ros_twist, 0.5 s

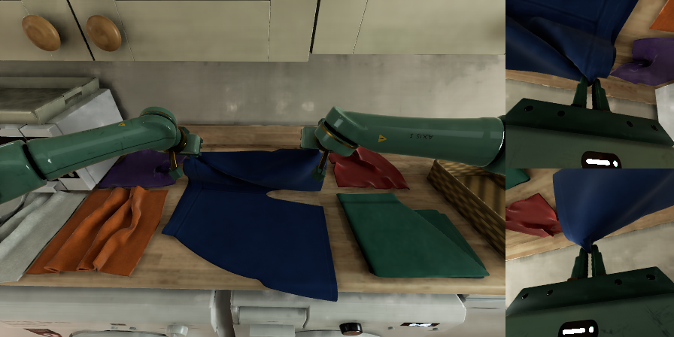R 622 -177 1128, 77 -8 -63, 10 99 0, 8. L 656 188 1068, 63 -7 -77, 10 99 -1, 10. Base. Head 0 40. Camera 130 0 1452, 76 0 -64, 0 -100 0

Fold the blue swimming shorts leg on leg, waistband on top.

right_twist: {linear: {x: -0.001, y: -0.001, z: 0.003}, angular: {x: 0.00, y: -0.02, z: 0.00}}
right_gripper: {position: 0.005}
left_twist: {linear: {x: 0.000, y: 0.001, z: 0.000}, angular: {x: 0.00, y: 0.00, z: 0.00}}
left_gripper: {position: 0.006}
cmd_vel: {linear: {x: 0.000, y: 0.000}, angular: {z: 0.000}}
head: {pan: 0.00, tilt: 0.00}
